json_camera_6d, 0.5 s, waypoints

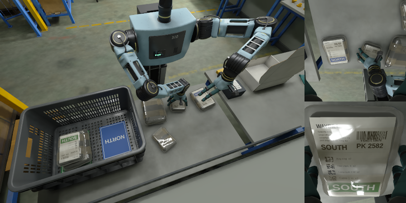R 196 11 1114, -2 54 84, -100 -1 -1, 112, tips 19 -70 129, 19 72 128, -19 71 128, -19 -71 128. L 342 -39 768, -2 53 85, -95 25 -17, 112, tips 18 88 117, 19 -89 117, -19 -88 118, -19 89 117. Base. Camera 966, 2 -54 -84
{"right": {"position": [0.196, 0.011, 1.114], "rotation": [-0.002, 0.844, -0.536, -1.000, -0.010, -0.014], "gripper": 0.112, "thumb": [0.019, -0.070, 0.129], "index": [0.019, 0.072, 0.128], "middle": [-0.019, 0.071, 0.128], "ring": [-0.019, -0.071, 0.128]}, "left": {"position": [0.342, -0.039, 0.768], "rotation": [0.301, 0.811, -0.501, -0.954, 0.246, -0.174], "gripper": 0.112, "thumb": [0.018, 0.088, 0.117], "index": [0.019, -0.089, 0.117], "middle": [-0.019, -0.088, 0.118], "ring": [-0.019, 0.089, 0.117]}, "base": [0.000, 0.000, 0.000]}

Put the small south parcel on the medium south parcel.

{"right": {"position": [0.196, 0.011, 1.113], "rotation": [-0.002, 0.844, -0.536, -1.000, -0.011, -0.014], "gripper": 0.098, "thumb": [0.019, -0.042, 0.134], "index": [0.019, 0.037, 0.136], "middle": [-0.019, 0.031, 0.135], "ring": [-0.019, -0.031, 0.135]}, "left": {"position": [0.341, -0.039, 0.768], "rotation": [0.301, 0.811, -0.501, -0.954, 0.247, -0.173], "gripper": 0.112, "thumb": [0.018, 0.088, 0.117], "index": [0.019, -0.089, 0.117], "middle": [-0.019, -0.089, 0.117], "ring": [-0.019, 0.089, 0.117]}, "base": [0.000, 0.000, 0.000]}
